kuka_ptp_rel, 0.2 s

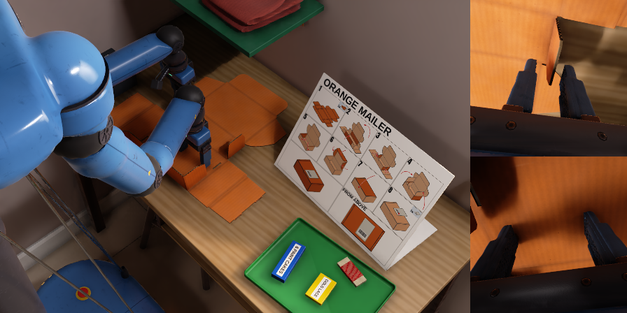R joints -31 19 63 0 -82 27, 480 20 15, 1 0 -100, -6 100 0, 80. L joints -4 19 72 -1 -84 7, 577 181 68, 12 0 -99, -5 100 0, 30. Torso joints 734. Base. Camera -181 -870 1381, 42 46 -78, 74 -68 0

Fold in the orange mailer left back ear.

R: GRIP(79.9)
L: PTP_REL {A1 -0.01, A2 0.00, A3 -0.05, A4 -0.02, A5 0.10, A6 0.01}
L: GRIP(0.0)
